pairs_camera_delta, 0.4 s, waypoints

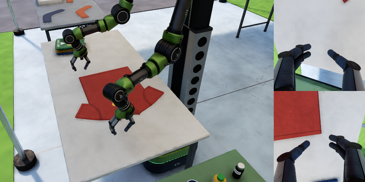R -382 -157 1539, -15 81 56, -91 11 -41, 51, tips 0 -34 145, 12 34 147, -12 34 147. L -80 189 1105, -22 82 53, 90 -5 44, 44, tips 0 31 145, 12 -30 146, -12 -30 146. Base. Camera 912, 0 -78 -62

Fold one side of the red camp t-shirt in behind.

R: position x=+50 y=+25 z=+25 rotation rx=+2.1 ry=+3.7 rz=-4.7 grip=+1 thumb thumb_x=+0 thumb_y=+0 thumb_z=+0 index index_x=+0 index_y=+0 index_z=+0 middle middle_x=+0 middle_y=+0 middle_z=+0 | L: position x=-68 y=-66 z=+134 rotation rx=+3.7 ry=+4.9 rz=-6.5 grip=+8 thumb thumb_x=+0 thumb_y=+4 thumb_z=+1 index index_x=+0 index_y=-3 index_z=+1 middle middle_x=+0 middle_y=-3 middle_z=+1 | base forward=+0 left=+0 turn_left=+0.0
